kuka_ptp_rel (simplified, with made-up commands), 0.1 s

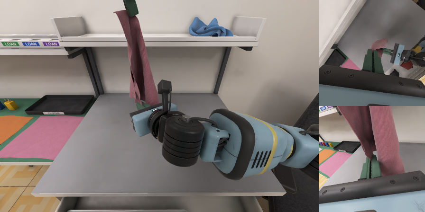R joints 115 22 -81 119 12 -70 73, 579 57 295, 84 48 -25, 50 -87 1, 2. L joints 153 9 -60 60 83 -112 -10, 588 59 544, 39 -15 -91, -84 -47 -28, 2. Torso joints 263. Base. Head 0 36. Camera 244 0 538, 81 0 -59, 0 -100 0

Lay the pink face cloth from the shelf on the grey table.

R: PTP_REL {A1 0.15, A2 1.32, A3 0.24, A4 0.54, A5 1.55, A6 2.03, A7 -1.03}
R: GRIP(0.0)
L: PTP_REL {A1 -0.30, A2 0.09, A3 0.47, A4 -0.49, A5 0.34, A6 -0.20, A7 2.81}
L: GRIP(1.1)
